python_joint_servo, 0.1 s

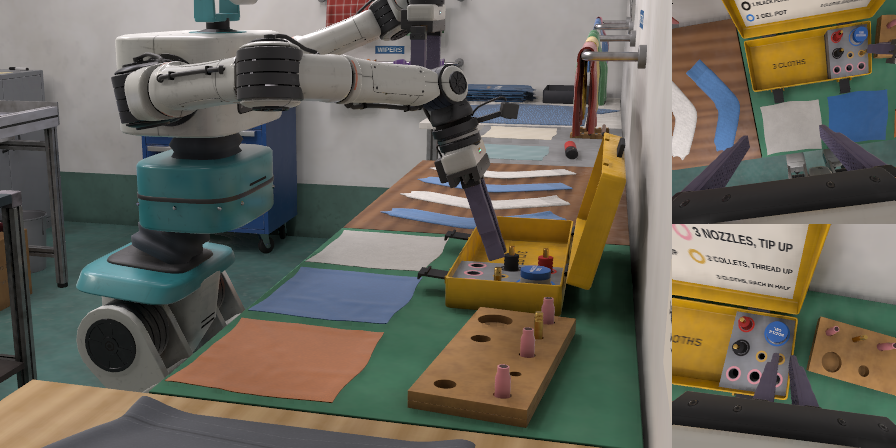R joints 101 34 -103 91 -98 72 -121, 586 -163 895, 34 0 -94, 1 -100 0, 19. L joints 113 35 -78 97 -67 111 -112, 413 155 1092, 0 0 -100, 0 -100 0, 128. Torso joints 301. Base. Camera 740 -1544 1265, -28 93 -23, 96 28 -1
right.servo_j([1.757, 0.594, -1.794, 1.591, -1.716, 1.261, -2.119])
right.gripper.move(0.019)
left.servo_j([1.975, 0.616, -1.370, 1.690, -1.166, 1.944, -1.955])
left.gripper.move(0.128)
torso.move(0.301)
base.move(0.000, 0.000, 0.000)

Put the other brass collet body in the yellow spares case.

right.servo_j([1.756, 0.660, -1.786, 1.542, -1.693, 1.256, -2.237])
